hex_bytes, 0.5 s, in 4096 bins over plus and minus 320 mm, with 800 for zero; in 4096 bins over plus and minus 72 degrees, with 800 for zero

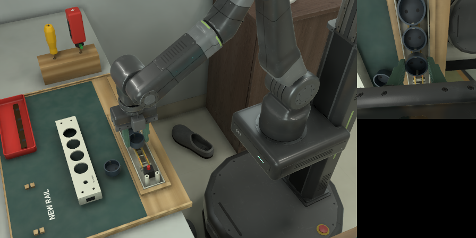R -110 851 769, 0 100 0, 92 0 38, 41. Camera 910, 0 71 71, 100 0 0

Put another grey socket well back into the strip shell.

80080382C800800800B2D
